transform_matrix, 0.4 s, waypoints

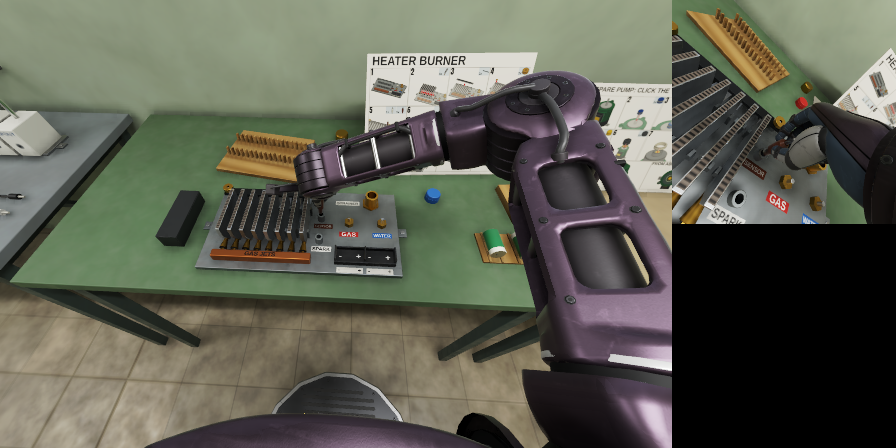R 513 64 87, 0 1 -100, 100 1 0, 6, tips 15 35 103, 19 54 104, 3 52 103, -9 34 56, -18 33 50. Base. Camera 125 3 535, 59 4 -81, 6 -100 0
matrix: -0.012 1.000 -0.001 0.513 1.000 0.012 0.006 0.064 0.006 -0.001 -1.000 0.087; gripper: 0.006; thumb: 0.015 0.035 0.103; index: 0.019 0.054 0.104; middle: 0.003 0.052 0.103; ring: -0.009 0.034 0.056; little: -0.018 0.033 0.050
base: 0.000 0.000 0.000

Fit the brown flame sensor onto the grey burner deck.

matrix: -0.012 1.000 0.014 0.514 1.000 0.012 -0.018 0.064 -0.018 0.014 -1.000 0.082; gripper: 0.000; thumb: 0.015 0.049 0.097; index: 0.018 0.045 0.101; middle: 0.004 0.045 0.100; ring: -0.009 0.034 0.055; little: -0.017 0.033 0.050
